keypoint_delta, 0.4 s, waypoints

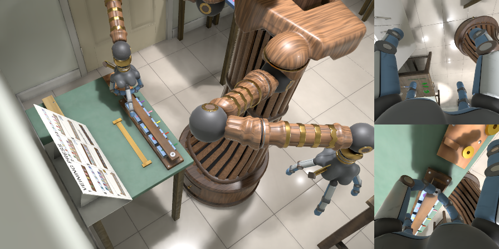R -218 1306 1053, 0 100 0, 97 0 26, 14, tips 0 -17 163, 137 0 164, 0 17 163, -137 0 165. L 514 1038 484, 0 100 0, -95 0 32, 195, tips 0 110 179, 110 0 179, 0 -110 179, -110 0 179. Camera 1383, 5 83 56, 100 -6 0

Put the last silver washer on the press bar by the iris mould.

R501507501505499501496499499t500501500i500500500m500499499r500500500 L500500501500499501499499498
